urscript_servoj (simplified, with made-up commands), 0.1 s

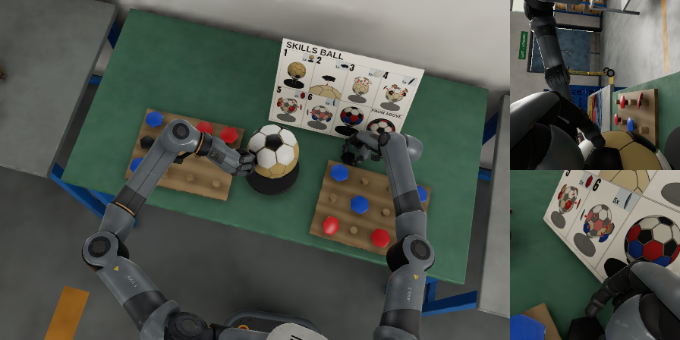R joints 66 29 -57 31 108 -57 -20, 720 -160 801, -30 35 -89, 88 47 -10, 17, tips 17 23 123, 26 69 125, 6 44 75, -13 40 67. L joints 49 66 -53 78 -34 73 37, 585 153 999, 44 -60 -67, 69 70 -19, 14, tips 17 -25 123, 25 -67 125, 6 -44 75, -13 -40 67. Torso joints 625. Base. Camera 103 66 2334, 32 5 -95, 14 -99 0
right: servoj([1.1445, 0.5004, -1.0033, 0.5419, 1.8818, -0.9886, -0.3539])
right: rq_move(211)
right: set_thumb([0.017, 0.023, 0.123])
right: set_index([0.026, 0.069, 0.125])
right: set_middle([0.006, 0.044, 0.075])
right: set_ring([-0.013, 0.040, 0.067])
left: servoj([0.8563, 1.1446, -0.9232, 1.3567, -0.5847, 1.2677, 0.6426])
left: rq_move(217)
left: set_thumb([0.017, -0.025, 0.123])
left: set_index([0.025, -0.067, 0.125])
left: set_middle([0.006, -0.044, 0.075])
left: set_ring([-0.013, -0.040, 0.067])
set_torso([0.625])
set_base([0.000, 0.000, 0.0000])

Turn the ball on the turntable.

right: servoj([1.1496, 0.4848, -0.9957, 0.5113, 1.8811, -0.9937, -0.3705])
left: rq_move(218)
left: set_thumb([0.016, -0.025, 0.123])
left: set_index([0.025, -0.068, 0.125])
left: set_ring([-0.013, -0.040, 0.066])
set_base([0.000, 0.000, -0.0002])
